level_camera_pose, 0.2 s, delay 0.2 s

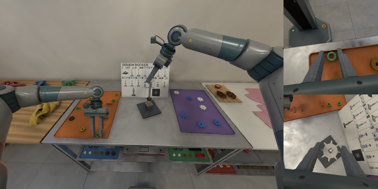R 52 302 517, -38 91 18, 41 0 91, 57. L -271 564 296, -1 82 -57, -100 0 2, 36. Base. Head 1 40. Camera 588, 0 64 77, 100 0 0
R513576379462591518541500591057 L432641324499582443400500502036 B500500500 E500500

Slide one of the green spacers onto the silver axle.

R513595379462591518541500591052 L432642324499582443400500502036 E501500
